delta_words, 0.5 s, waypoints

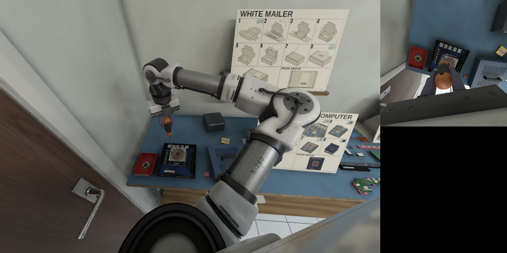R -99 380 396, 1 100 1, 89 -1 46, 31. Base. Head -16 45. Camera 620, 0 71 71, 100 0 0

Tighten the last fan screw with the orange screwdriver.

R right 3 down 1 near 1 tipaway 1 cw 67 tipleft 1 close 10 E500500
